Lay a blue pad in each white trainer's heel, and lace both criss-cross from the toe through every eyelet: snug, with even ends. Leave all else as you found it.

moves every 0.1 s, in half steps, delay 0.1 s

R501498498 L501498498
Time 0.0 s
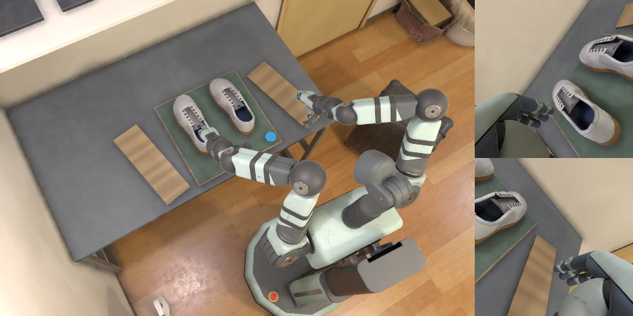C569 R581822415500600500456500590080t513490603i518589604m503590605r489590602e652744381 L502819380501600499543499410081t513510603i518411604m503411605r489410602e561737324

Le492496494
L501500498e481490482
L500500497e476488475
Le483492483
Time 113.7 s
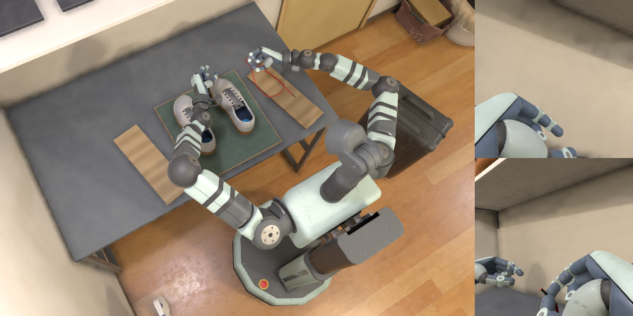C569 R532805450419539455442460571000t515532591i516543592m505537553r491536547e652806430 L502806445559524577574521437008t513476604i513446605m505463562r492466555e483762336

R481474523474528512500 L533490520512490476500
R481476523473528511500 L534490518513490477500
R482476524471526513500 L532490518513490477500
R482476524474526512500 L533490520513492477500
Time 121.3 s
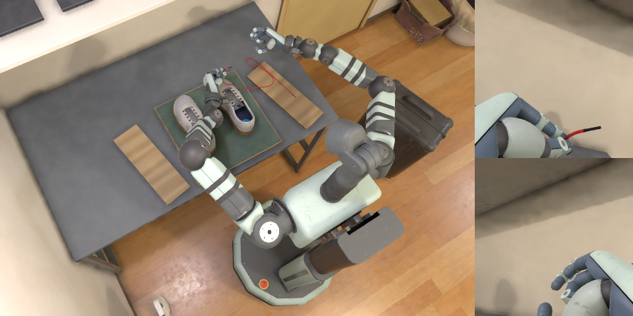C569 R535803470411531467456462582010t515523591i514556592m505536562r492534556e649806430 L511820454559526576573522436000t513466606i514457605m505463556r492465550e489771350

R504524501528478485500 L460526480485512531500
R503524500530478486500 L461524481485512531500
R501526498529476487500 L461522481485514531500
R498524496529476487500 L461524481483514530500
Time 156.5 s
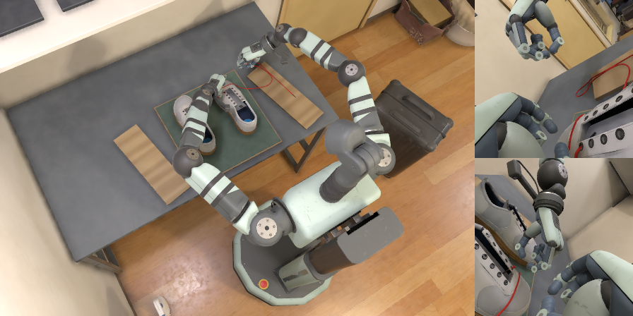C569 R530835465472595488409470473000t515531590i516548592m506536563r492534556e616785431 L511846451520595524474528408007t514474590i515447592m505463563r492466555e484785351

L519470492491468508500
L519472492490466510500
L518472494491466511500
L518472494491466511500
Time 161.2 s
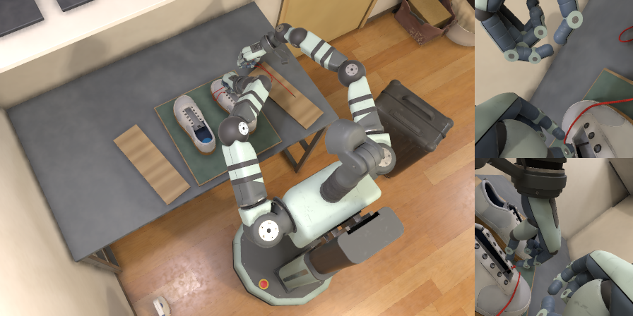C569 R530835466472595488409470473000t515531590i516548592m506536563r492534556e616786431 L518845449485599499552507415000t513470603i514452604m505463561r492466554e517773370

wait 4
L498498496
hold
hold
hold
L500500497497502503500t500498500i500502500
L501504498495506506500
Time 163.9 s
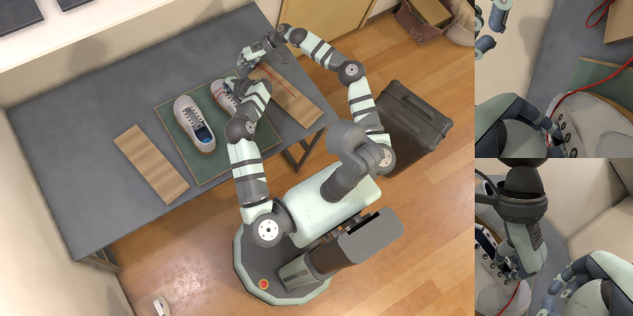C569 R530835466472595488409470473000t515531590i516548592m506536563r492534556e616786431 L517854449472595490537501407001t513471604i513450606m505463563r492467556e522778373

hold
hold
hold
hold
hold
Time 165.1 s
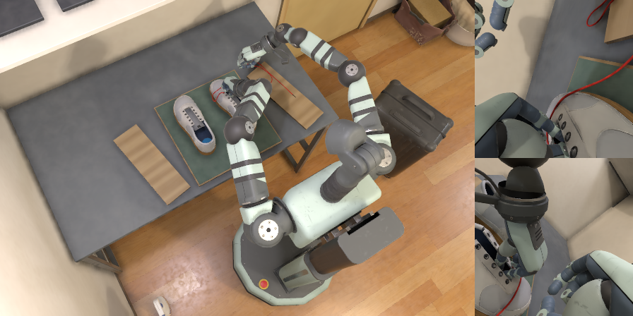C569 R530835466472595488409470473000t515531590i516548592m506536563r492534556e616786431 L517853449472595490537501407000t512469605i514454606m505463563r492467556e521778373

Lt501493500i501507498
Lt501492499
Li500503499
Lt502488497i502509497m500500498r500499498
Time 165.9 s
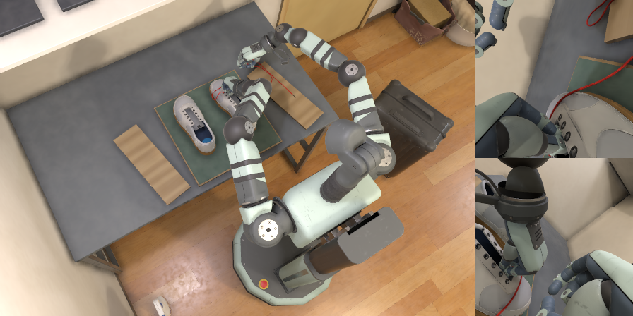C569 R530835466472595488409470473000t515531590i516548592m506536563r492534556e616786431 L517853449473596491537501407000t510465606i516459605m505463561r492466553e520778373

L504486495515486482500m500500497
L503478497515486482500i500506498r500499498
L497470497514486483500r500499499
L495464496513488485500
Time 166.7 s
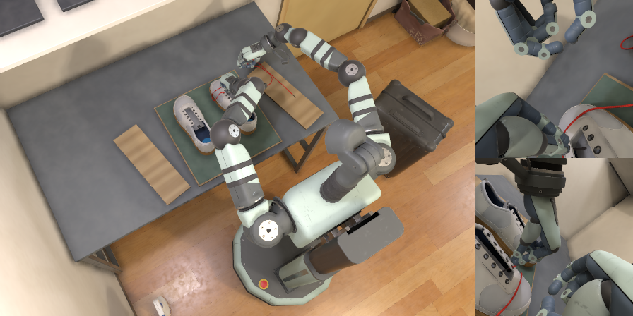C569 R530835466472595488409470473000t515531590i516548592m506536563r492534556e616785431 L517844449494600504553507415000t509464605i515459605m505463558r492465551e511773367

Lm500501503r500501503
Lt504494498i501504499
Lt504493498i501505498m501500500r500499500
Lr500499499
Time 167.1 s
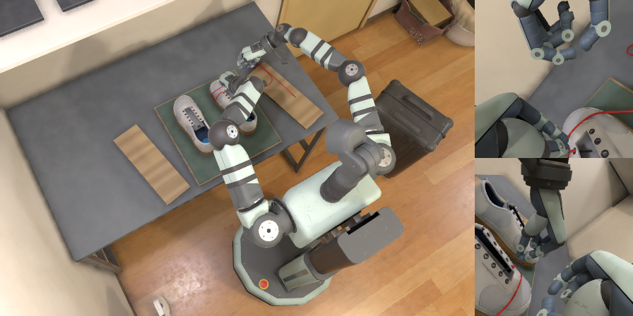C569 R530835466472595488409470473000t515531590i516548592m506536563r492534556e616785431 L517842449496600506555507417000t509465605i514458605m505464561r492466554e510772366

L501500498497502503500t503497499i500501500m500500499
L504504498495504509500t503502500i499495501m500500501r500501501
L506510499489506517500t503507500i499492501m500500503r500501503
L507512501484508526500i499492500
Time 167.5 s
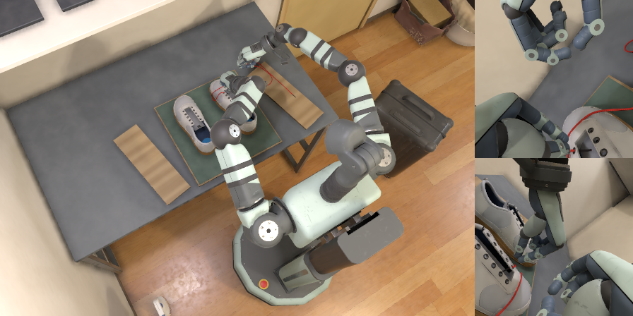C569 R530835466472595488409470473000t515531590i516548592m506536563r492534556e616785431 L517843449492600503553507415000t510466605i514456605m505464560r492466553e511772367

L510514500480510530500
L511516499479512532500
L508518499480510530500t501500500i499500500
L506516499481510529500
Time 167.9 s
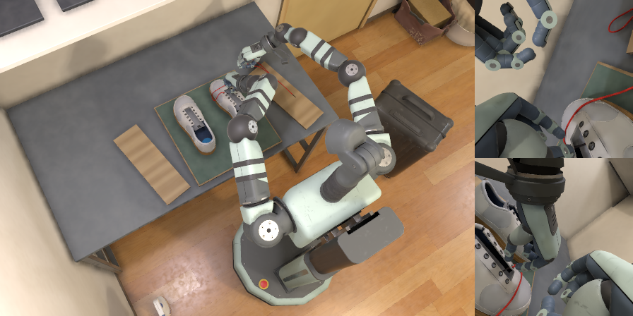C569 R530835466472595488409470473000t515531590i516548592m506536563r492534556e616785431 L518846449471595491545505411002t512472605i513450605m506464563r492466556e523775372

L504510498485508524500i500501500
L505506497490506515500
L503502497494502508500
hold
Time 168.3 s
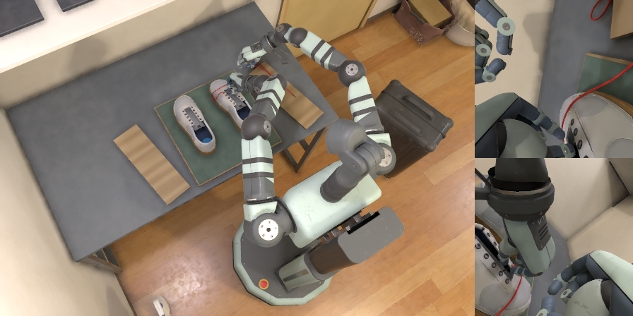C569 R530835466472595488409470473000t515531590i516548592m506536563r492534556e616785431 L519848449457589484540503408002t513471605i513450605m506464563r492466556e534779375

hold
hold
L497504495
L497508495
L494510495
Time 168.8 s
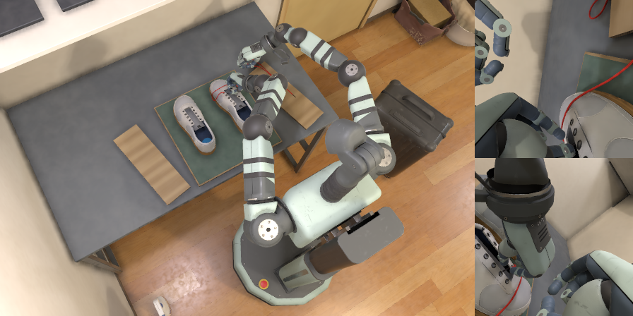C569 R530835466472595488409470473000t515531590i516548592m506536563r492534556e616785431 L519849449456588483540502408001t513471605i513450605m506464563r492466556e535780376

L494510495
L492512494
L494512492
L492510494
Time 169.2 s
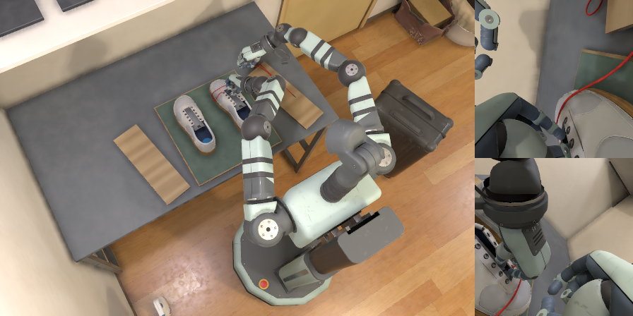C569 R530835466472595488409470473000t515531590i516548592m506536563r492534556e616785431 L518851449457588483540502408001t513471605i513450605m506464563r492466556e534781376

L494510495
L494510495
L495510493
L497506495
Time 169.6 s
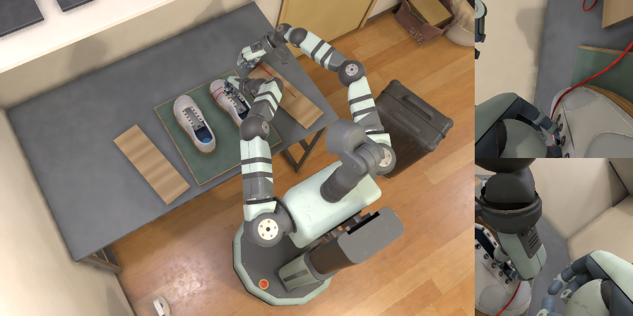C569 R530835466472595488409470473000t515531590i516548592m506536563r492534556e616785431 L517853449457588483540502408001t513471605i513450605m506464563r492466556e533782376

Li500499500
Lt500501500
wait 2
Li500498501
hold
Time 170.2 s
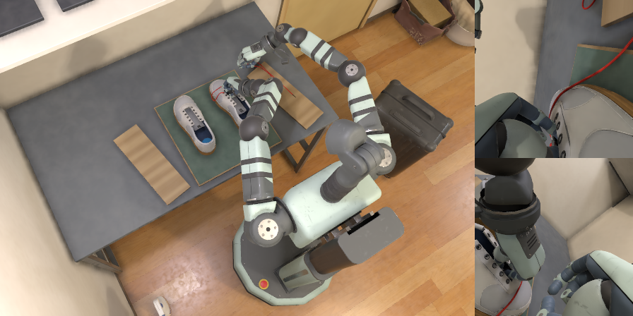C569 R530835466472595488409470473000t515531590i516548592m506536563r492534556e616786431 L516854449456588483540503409001t512471604i513451605m506464563r492466556e533783376

Lt501501500i500497501
Lt501500500
hold
L498504496
L498506496
Li499496500
hold
Li499496501
Li499496501
Lt501496499i500502499m500500499r500500499
Lt501493498i501505498m500500497r500500497
Li501506498
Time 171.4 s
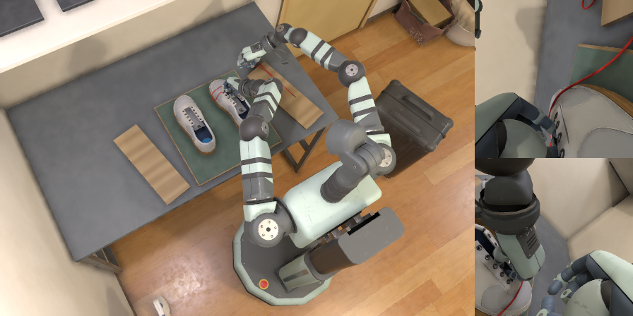C569 R530835465472595488409470473000t515531590i516548592m506536563r492534556e615786431 L516854448456588483540503408000t512470604i513451605m506464562r492466555e533783376

Lm500500497
Lm500500497r500500498
Lr500500498
Lm500500497r500500498
Lr500500498
L501504496503500497500m500500497r500499498
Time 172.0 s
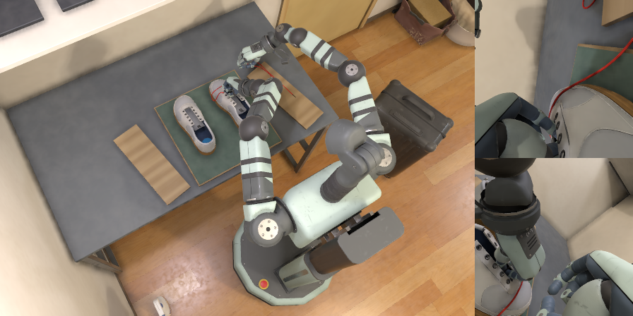C569 R530835466472595488409470473000t515531590i516548592m506536563r492534556e616786431 L516854449456588484540503409000t513465603i514453604m506463557r492466551e533783376

L502502494504500495500
L504500495505498491500m500499498r500499499
L504498495506496489500r500499499
L505496497505496491500
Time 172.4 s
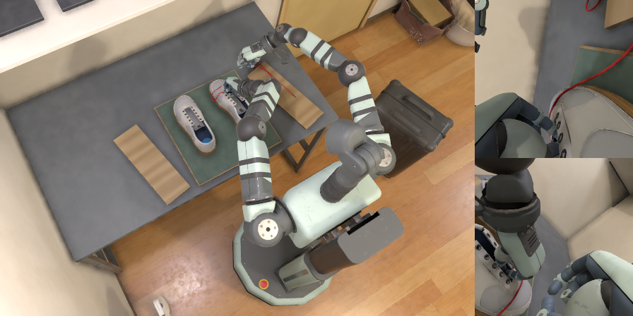C569 R530835466472595488409470473000t515531590i516548592m506536563r492534556e616786431 L516854449460590486541504409000t512465603i514454604m506463554r492465549e531782376

L504496495504498493500
L503496497504498495500t501500500i500501500
Lm500500501
hold
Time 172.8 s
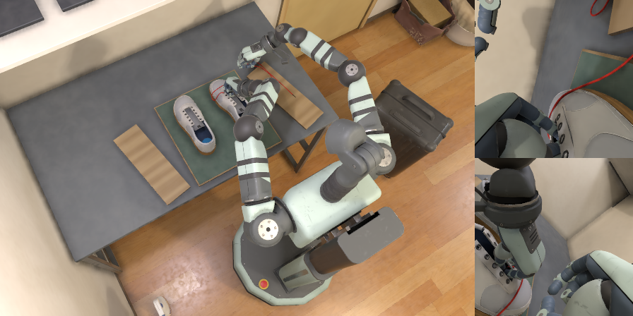C569 R530835466472595488409470473000t515531590i516548592m506536563r492534556e616785431 L517854449464592488543505410000t512465603i514454604m506462554r492465548e528780375

Lt501499500i500502499
hold
L498498496501500496500
L498494496505498491500
L498488496511494483500
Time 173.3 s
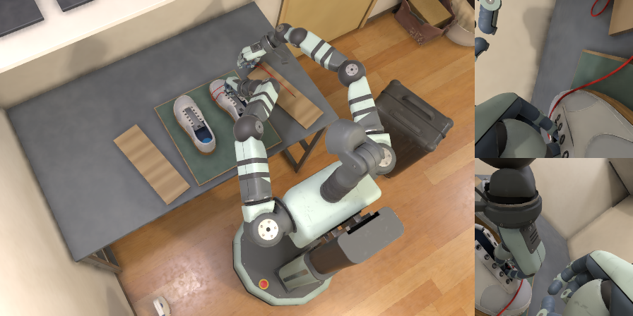C569 R530835466472595488409470473000t515531590i516548592m506536563r492534556e616785431 L517854449465593488543504410000t512465603i514454604m506462555r492465548e528780375

L498484496516490477500i500501500e453492487
L495476496518490476500t501501501i500499501r500500501
L494470495516490477500m500501501
L495464496515492479500m500501502r500501502
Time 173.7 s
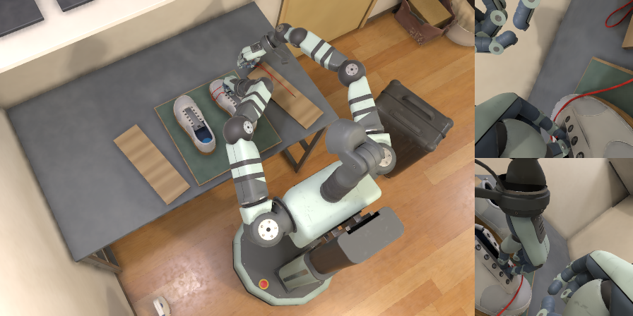C569 R530835466472595488409470473000t515531590i516548592m506536563r492534556e616785431 L517851449479598495549506413000t513466603i514454604m506462555r492465549e519777372

L495462496514492480500t500499500i500502500
L495468496511494483500
L495474496509494486500
L500484497t500498499i500502499
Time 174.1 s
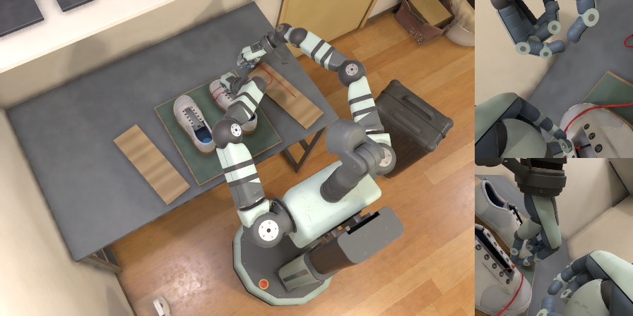C569 R530835466472595488409470473000t515531590i516548592m506536563r492534556e616785431 L517844449493600504555507417000t513466604i514454605m506463557r492466550e511773368

L500494497503500497500t499501501i500500501m499500506r500501505
Lt499498501i500502501
hold
Lt500499499
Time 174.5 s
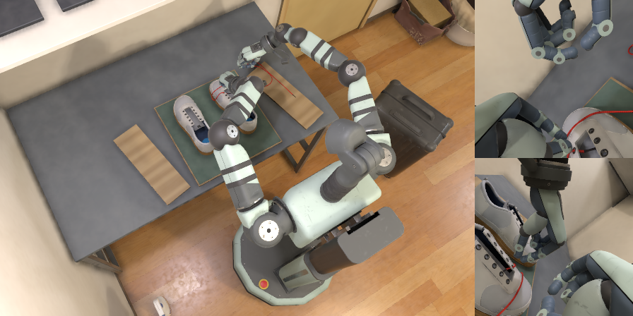C569 R530835466472595488409470473000t515531590i516548592m506536563r492534556e616785431 L517842449496600506556507417000t513466604i514454606m505464561r492467554e510772367

Lt501493498i502509497m500500499r500499499
Lt501491497i502510496m500500497r500500497
Lt501494499i501506498
Lm500500497r500500498
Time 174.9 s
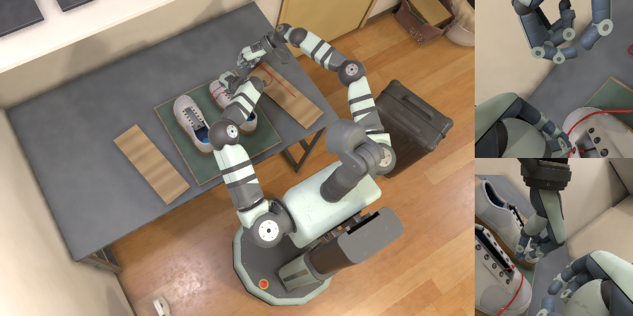C569 R530835466472595488409470473000t515531590i516548592m506536563r492534556e616785431 L516842449496600506556507417000t512465605i515457605m505463561r492466553e510772367

Lm500500497r500499498
Le493516502
Lt501496498e487526503
L500500497499500502500i501504498
L501500498498500506500t500501499i500500499m500500502r500500502
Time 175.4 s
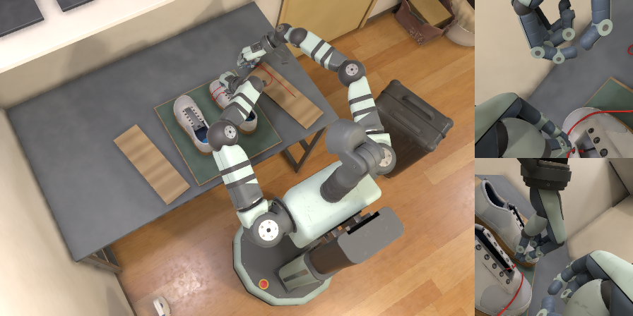C569 R530835466472595488409470473000t515531590i516548592m506536563r492534556e616785431 L517842449496600506556507417000t513465605i514456606m505463557r492465551e508774367

L504502498493502512500t500505500i499495500m500500504r500501504
L506506499489504520500t500507500i499493500m500500505r500501504
L510510500487504525500m500500502
L510512500484504528500t500503500m500500502
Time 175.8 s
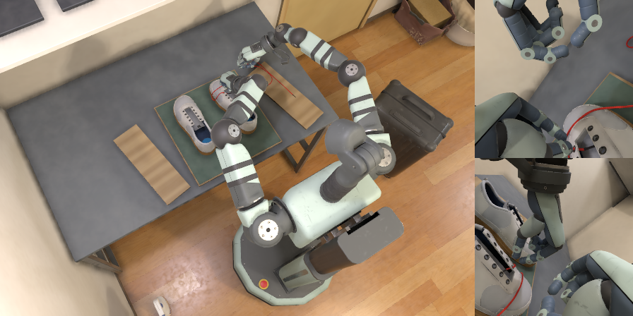C569 R530835466472595488409470473000t515531590i516548592m506536563r492534556e616785431 L517843449488599501554507416000t512469604i514453605m505463561r492466554e513775369

L510514500482506532500
L509514502482506532500
L510514500483504530500
L512510502487504528500e562554520
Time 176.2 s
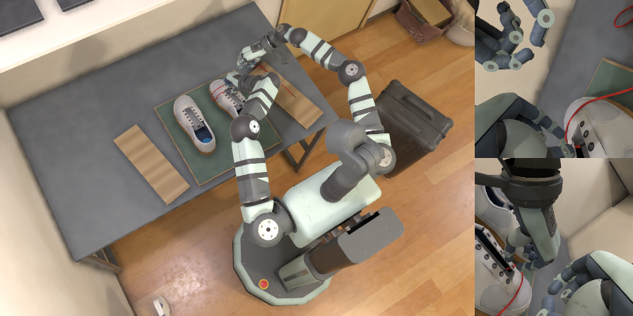C569 R530835466472595488409470473000t515531590i516548592m506536563r492534556e616785431 L518846450467594490549508413003t513472604i513449605m505463563r492466555e528779374

L512506502488506524500e538568516
L505506497490504518500e517564511
L496506492493500512500e511546506
L496504492e506524502
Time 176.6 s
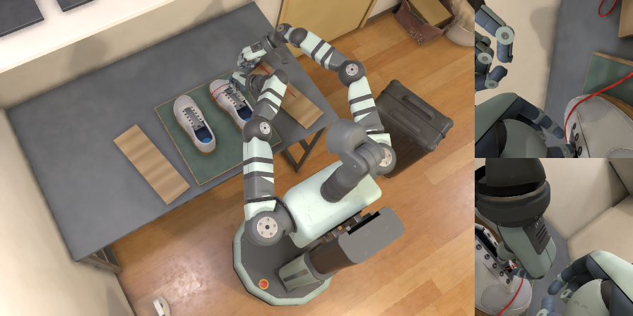C569 R530835466472595488409470473000t515531590i516548592m506536563r492534556e616785431 L520848450451586484545509411003t513472604i513449605m505463563r492466555e536790377

Le504508501
hold
hold
L498502496
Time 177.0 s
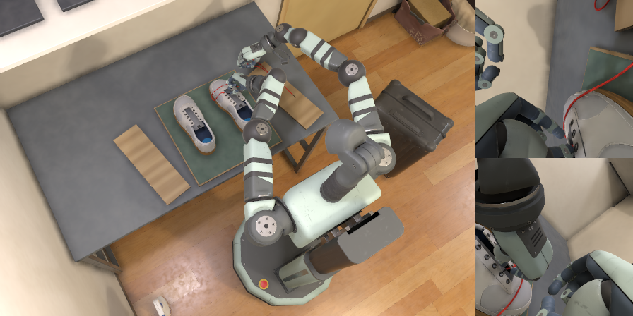C569 R530835466472595488409470473000t515531590i516548592m506536563r492534556e616785431 L519849450449584482545509411003t513472604i513449605m505463563r492466555e536792378

L495508493
L494512492
L494512492
L495510493
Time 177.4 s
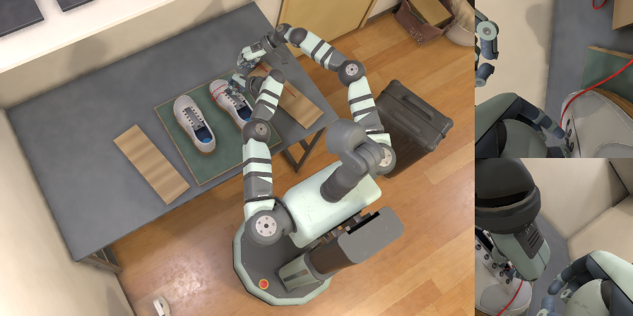C569 R530835466472595488409470473000t515531590i516548592m506536563r492534556e616785431 L519850450449584483545509411003t513472604i513449605m505463563r492466555e535793378

L495510493
L495512493t501499500
L494514492
L494510492
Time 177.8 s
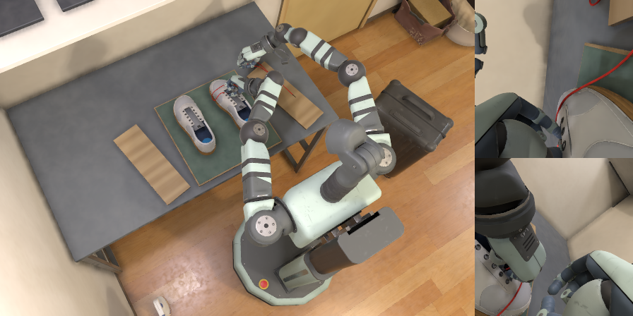C569 R530835466472595488409470473000t515531590i516548592m506536563r492534556e616785431 L518852449449584483545509411002t512471604i513449605m505463563r492466555e534794378

L492506494t502500501
L491504492t502501501
L492504491
hold
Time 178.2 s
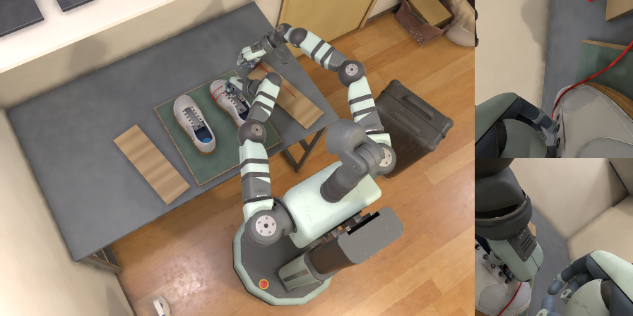C569 R530835466472595488409470473000t515531590i516548592m506536563r492534556e616785431 L516854448450585483545509411002t512471605i513449605m505463563r492466555e532795377

Li499500500
hold
Li500501500
Lt501498500
